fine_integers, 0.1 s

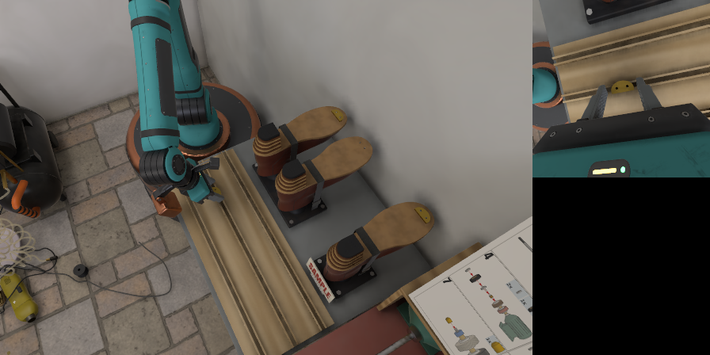R 501 -166 798, 8 45 -89, 99 -17 0, 52. Camera 982 -348 1707, -40 31 -86, 61 79 0
50059,-16602,79831,-21364,-17991,-5130,5197

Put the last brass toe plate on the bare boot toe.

50063,-16608,79011,-21445,-17895,-5145,5197
